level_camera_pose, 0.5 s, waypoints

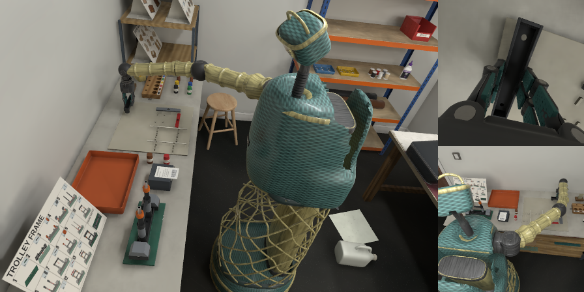R -482 1157 1711, 0 100 1, 100 0 -2, 31. Base. Camera 1223, 7 65 75, 99 -10 0
R379789678500600501600500498031 B500500500

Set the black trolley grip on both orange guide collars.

R384767663500600500599500517021
